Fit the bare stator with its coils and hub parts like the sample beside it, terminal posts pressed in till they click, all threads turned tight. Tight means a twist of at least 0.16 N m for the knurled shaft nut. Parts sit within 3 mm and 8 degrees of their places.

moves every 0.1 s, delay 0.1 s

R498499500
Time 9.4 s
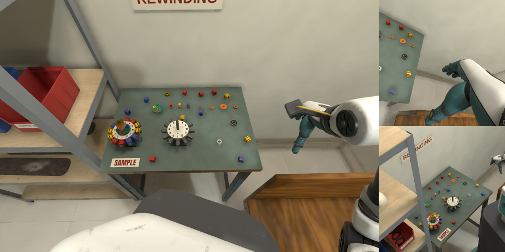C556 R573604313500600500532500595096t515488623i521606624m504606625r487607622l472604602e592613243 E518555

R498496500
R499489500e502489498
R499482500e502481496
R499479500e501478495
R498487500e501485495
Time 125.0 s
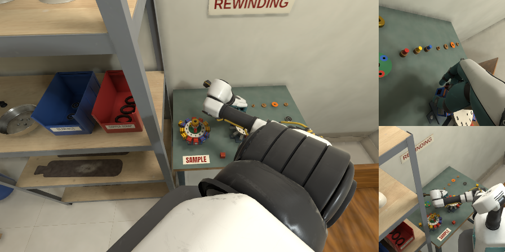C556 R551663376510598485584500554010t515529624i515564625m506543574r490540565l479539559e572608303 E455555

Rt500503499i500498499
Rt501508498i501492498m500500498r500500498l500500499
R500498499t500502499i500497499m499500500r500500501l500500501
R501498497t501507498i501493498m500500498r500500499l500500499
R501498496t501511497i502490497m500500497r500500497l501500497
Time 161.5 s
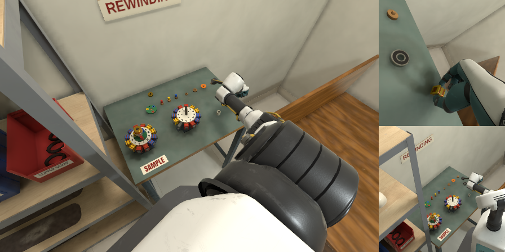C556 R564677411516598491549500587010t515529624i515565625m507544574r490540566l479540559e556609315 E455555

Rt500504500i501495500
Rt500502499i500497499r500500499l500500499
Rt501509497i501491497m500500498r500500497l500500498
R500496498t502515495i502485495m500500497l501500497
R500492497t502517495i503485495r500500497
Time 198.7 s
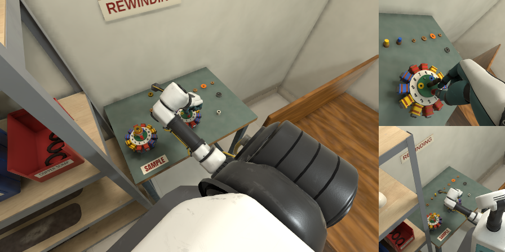C556 R498650370500600500555501583000t515541625i516558626m507544574r490540566l478539559e530630289 E455555

Ri500495500
Ri500495500
Rt501509497i501491497r500500499
Rt502524490i504478489m500500497r500500497l501501498
Rt503529487i505474486
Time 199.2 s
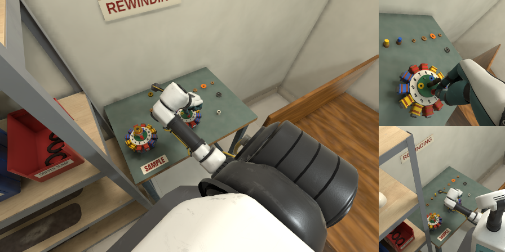C556 R498650370500600500555501583000t515542624i517552625m507544573r490540565l478539559e530630289 E455555

R499499498501501499500t502520492i503483492m500500497r500500497l501501497
R498500498t502509497i501493497m500500497r500500497l501500498
R498501498t502502499i500498500m500500497r500500497l500500498
R499502498i499498499m500500497r500500497l500500498
R500505498i500497499m500500497l500500498
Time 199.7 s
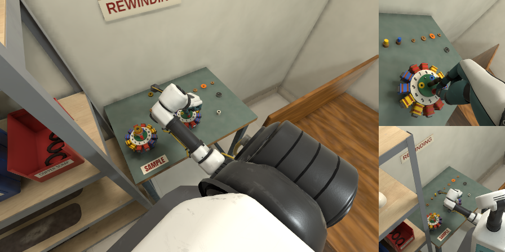C556 R498651370500600501556499583000t514543624i517554626m507544568r490540561l479540555e529631288 E455555

R500507498m500500499r500501499l500501499
R500509497t502516493i503485493
R499513496t505531484i506471484
R499516496t506539476i507463475m500500499r500501498l500500499
R499519496t506537477m500500497l500500498
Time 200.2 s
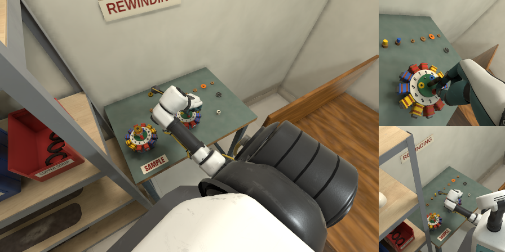C556 R498652371500600503556497583000t513545623i518553625m507544567r490541560l478541554e529631288 E455555

Rr500501497l500501498
R500518494l500501498
Rt508538478i508462476m500501498
Rr499501499
R500519494
R500521494i508462475
R499500501500500500500
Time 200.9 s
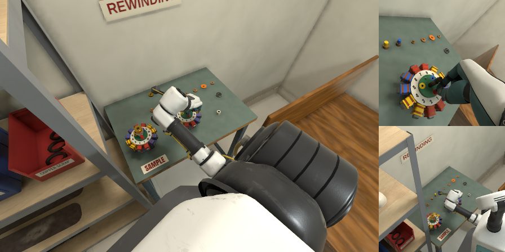C556 R498652371500600504556497583000t512546623i517553625m507545563r490543556l478542551e530631288 E455555

hold
hold
hold
hold
R498498500497500499500
